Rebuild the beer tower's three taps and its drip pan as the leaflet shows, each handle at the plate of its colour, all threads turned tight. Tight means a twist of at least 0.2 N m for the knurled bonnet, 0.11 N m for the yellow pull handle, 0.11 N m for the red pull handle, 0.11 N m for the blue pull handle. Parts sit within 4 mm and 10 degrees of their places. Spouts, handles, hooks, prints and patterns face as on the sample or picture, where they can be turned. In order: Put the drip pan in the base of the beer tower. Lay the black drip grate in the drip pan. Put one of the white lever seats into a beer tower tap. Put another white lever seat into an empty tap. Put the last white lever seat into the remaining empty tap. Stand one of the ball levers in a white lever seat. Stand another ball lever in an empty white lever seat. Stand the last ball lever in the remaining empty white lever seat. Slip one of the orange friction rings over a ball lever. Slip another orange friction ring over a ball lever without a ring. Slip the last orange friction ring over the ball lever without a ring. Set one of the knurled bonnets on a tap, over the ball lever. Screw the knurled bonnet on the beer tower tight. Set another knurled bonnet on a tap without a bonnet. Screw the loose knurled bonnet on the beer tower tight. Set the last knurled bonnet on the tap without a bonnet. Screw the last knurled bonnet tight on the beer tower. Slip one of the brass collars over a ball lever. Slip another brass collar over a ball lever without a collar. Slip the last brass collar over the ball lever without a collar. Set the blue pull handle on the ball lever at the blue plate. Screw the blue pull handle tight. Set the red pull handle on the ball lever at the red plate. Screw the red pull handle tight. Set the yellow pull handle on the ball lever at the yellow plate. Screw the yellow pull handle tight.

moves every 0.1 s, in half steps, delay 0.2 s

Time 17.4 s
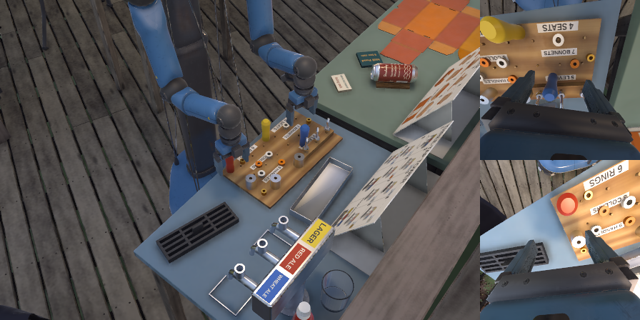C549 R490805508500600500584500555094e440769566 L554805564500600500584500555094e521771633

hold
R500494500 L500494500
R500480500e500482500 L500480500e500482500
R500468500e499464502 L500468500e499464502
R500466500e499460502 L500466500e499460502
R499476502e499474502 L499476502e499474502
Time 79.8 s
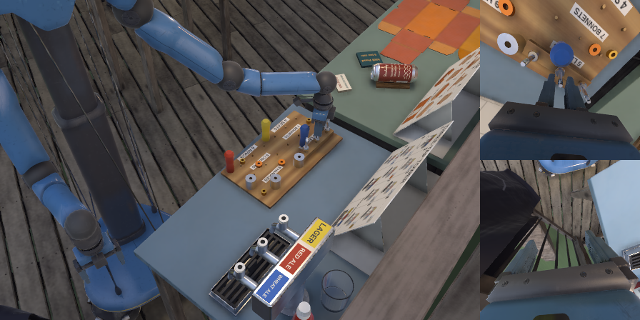C549 R400798409500600500584500554094e351761468 L569811551500600500533500594022e490739547

hold
hold
hold
L499498502500500500497
L499490502
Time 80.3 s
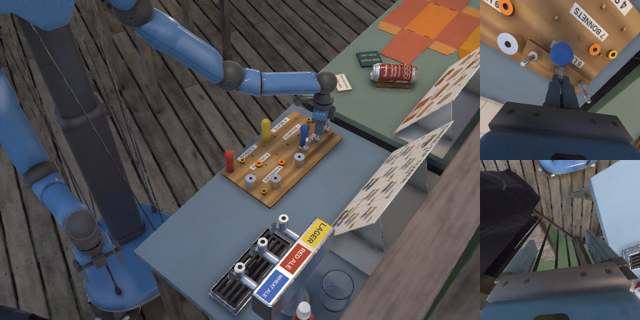C549 R400798409500600500584500554094e351761468 L569811551500600500533500594008e490739547

L500480500
L501466498
L498454495
L494446475
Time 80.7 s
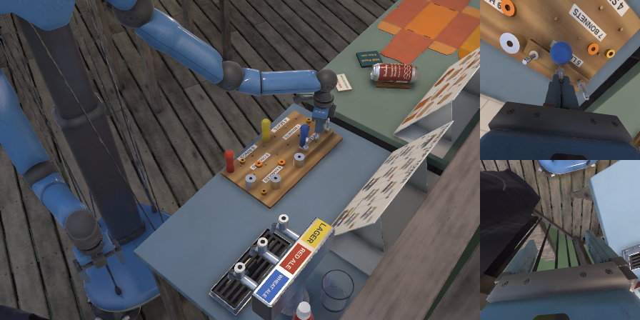C549 R400798409500600500584500554094e351761468 L569808551500600500533500594008e490739547

L490442454
L486446428
L482454409500498500500
L481460400
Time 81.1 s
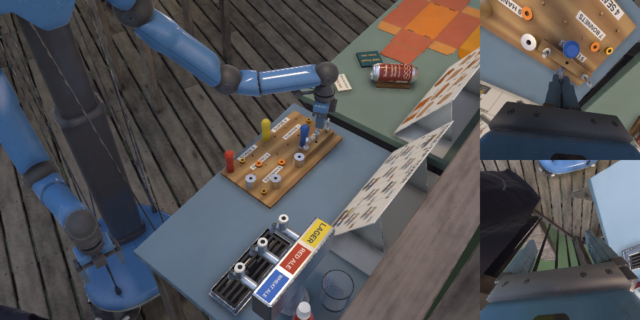C549 R400798409500600500584500554094e351761468 L568797545500600500533500594008e488741544

L482464398
L480466397
L478468398
L478468398
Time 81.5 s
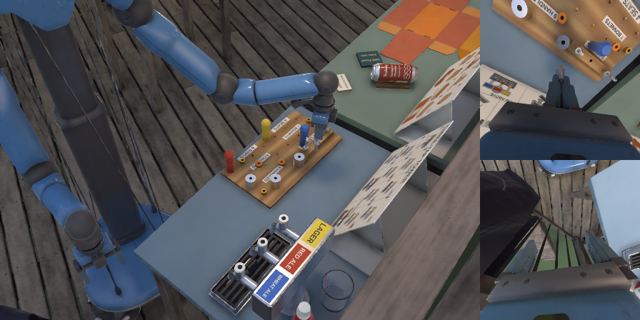C549 R400798409500600500584500554094e351761468 L563787521500600500532500595008e486742535

L478468398
L478470398
L478470398498498499500
L476470397
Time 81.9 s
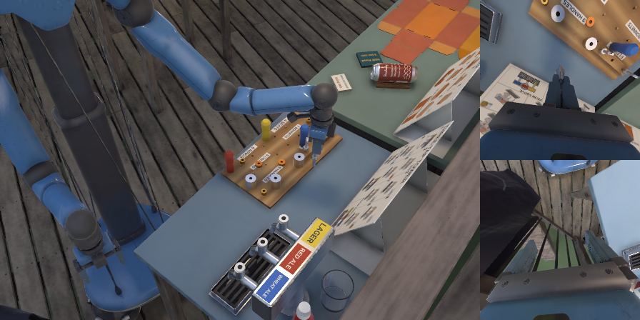C549 R400798409500600500584500554094e351761468 L559781501500600500532500595008e485741525

L476470397
L473470398
L473470398500498500500
L471470399
